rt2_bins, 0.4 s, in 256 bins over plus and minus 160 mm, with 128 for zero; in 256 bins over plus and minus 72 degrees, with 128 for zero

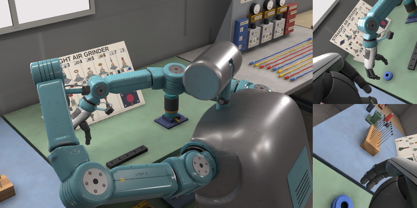R 628 174 75, 1 0 -100, 44 90 0, 66, tips 15 6 125, 24 86 126, 7 87 126. L 490 330 292, 0 0 -100, -71 71 0, 3, tips 15 -34 124, 16 -60 126, 6 -44 74. Base. Camera -257 965 861, 50 -73 -48, -83 -56 -1

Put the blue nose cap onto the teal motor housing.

0 127 129 109 128 128 128 96 128 131 128 128 126 128 128 126 128 128 128 128 128 128 128 246 128 128 128 128 128 128 128 128 128 128 128 128
